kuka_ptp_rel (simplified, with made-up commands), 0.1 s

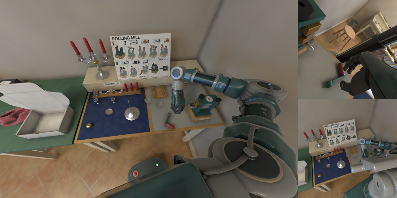R joints 58 66 -74 101 105 -103 -143, 368 -281 120, 2 17 -99, -100 8 -1, 27, tips 15 26 124, 24 67 125, 6 67 125, -10 40 66, -22 39 59. Torso joints 735. Camera 122 -28 665, 55 -18 -82, -31 -95 0

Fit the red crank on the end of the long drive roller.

PTP_REL {A1 -0.28, A2 -1.98, A3 -0.97, A4 0.54, A5 -2.86, A6 -1.37, A7 -4.20}
GRIP(26.6)
